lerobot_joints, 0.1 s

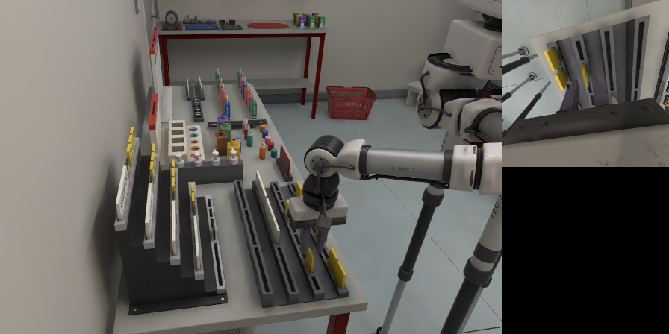R joints -100 99 97 126 87 79 53, 547 242 85, 0 -1 -100, 98 22 0, 24. Torso joints 665. Base. Camera 661 870 656, 3 -86 -52, -100 -5 3
{"j1.pos": -100.4, "j2.pos": 98.6, "j3.pos": 97.4, "j4.pos": 125.6, "j5.pos": 87.0, "j6.pos": 78.7, "j7.pos": 53.0, "grip.pos": 22, "t1.pos": 665.5, "forward.pos": 0.0, "left.pos": 0.0, "turn_left.pos": 0.0}

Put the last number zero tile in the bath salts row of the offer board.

{"j1.pos": -100.3, "j2.pos": 98.4, "j3.pos": 98.0, "j4.pos": 125.6, "j5.pos": 87.5, "j6.pos": 78.5, "j7.pos": 52.8, "grip.pos": 22, "t1.pos": 665.5, "forward.pos": 0.2, "left.pos": 0.2, "turn_left.pos": 0.0}
